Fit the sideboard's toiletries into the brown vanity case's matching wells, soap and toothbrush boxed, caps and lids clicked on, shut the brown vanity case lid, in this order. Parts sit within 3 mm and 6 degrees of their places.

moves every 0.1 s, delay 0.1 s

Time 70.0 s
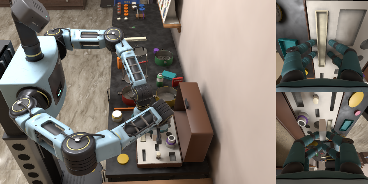C542 R519709425497590543400498496010t519489631i519515630m481505628r481494627e460652355 L507743456500600500600500504029t518523630i519478630m481478630r481522630e472660518

Lt500493498i500511497m500511497r500489497
Lt500497500i500503499m500504499r500496499
Li500502500m500502500
Lt500500501
hold
Lr500498500
L499501500
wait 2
Li500501500r500497499
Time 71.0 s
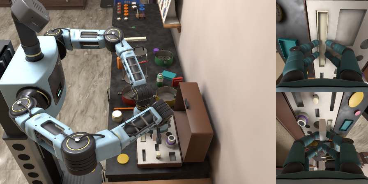C542 R519709425497590543400498496010t519489631i519515630m481505628r481494627e460652355 L507743455500600500600500504014t518516630i519486629m481485629r481515629e472660518

Lt500499500
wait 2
Li500501500m500501500r500499500
Lt500501500i500501500m500501500r500501500
Lt500503500i500498500m500498500r500502500
Lt500505500i500496500m500496500r500504500
Li500496500m500496500r500504500
hold
L499499501i500498500
hold
L499496502i500499500m500499500
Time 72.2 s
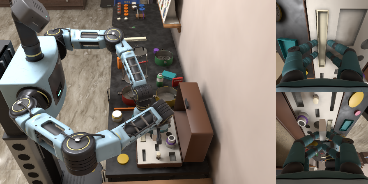C542 R519709425497590543400498496010t519489631i519515630m481505628r481494627e460652355 L507743455500600500600500504023t518521630i519481629m481481629r481520629e472660518

L500491503499499500500t500502501i500497501m500497501r500502501
L502483510499497500500i500496501m500496501r500503501
L505474521499495500500t500502501r500503501
L509469535498491500500t500502501i500497501r500503501
L514469548497487500500m500498501
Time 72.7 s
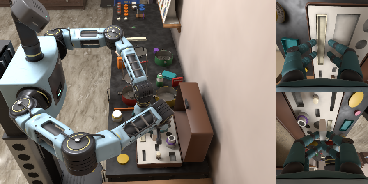C542 R519709425497590543400498496010t519489631i519515630m481505628r481494627e460652355 L507738458500600500600500506028t518522631i519478630m481478630r481522630e472657522

L517473558497482500500t500501500
L518478562497479500500
L518481562497478500500
L517484560497477499500
L517486559497477499500e483494535
